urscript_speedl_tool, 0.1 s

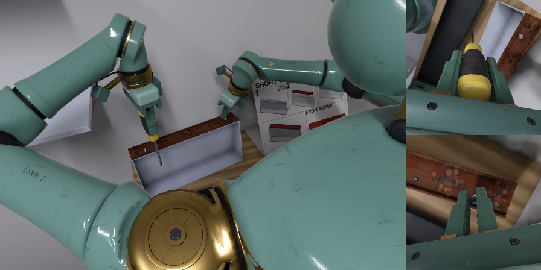R 44 500 679, -30 92 23, 58 -2 82, 10. L -155 356 452, 0 100 0, -55 0 83, 29. Base. Camera 1568, -5 66 75, 100 7 0

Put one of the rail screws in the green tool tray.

speedl(in_tool([-0.013, 0.002, -0.042, 0.00, 0.00, 0.00]), a=5) # right
rq_move(238) # right
speedl(in_tool([0.000, 0.000, 0.000, 0.00, 0.00, 0.00]), a=5) # left
rq_move(255) # left
set_base([0.000, 0.000, 0.00])
